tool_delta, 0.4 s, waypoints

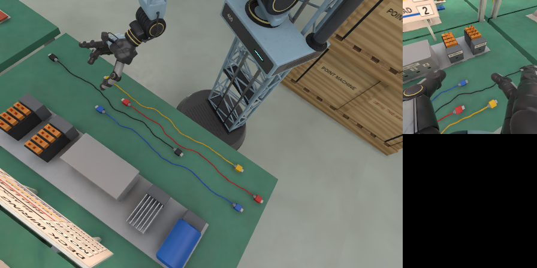R -242 758 561, -67 62 -41, -50 4 87, 104, tips 0 -67 177, 30 119 162, 0 60 179, -30 119 162. Base. Camera 1825, 19 90 40, 98 -21 0

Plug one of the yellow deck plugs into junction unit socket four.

R493504503493499505509t500498499i500502498m500507499r500506494 B500500500
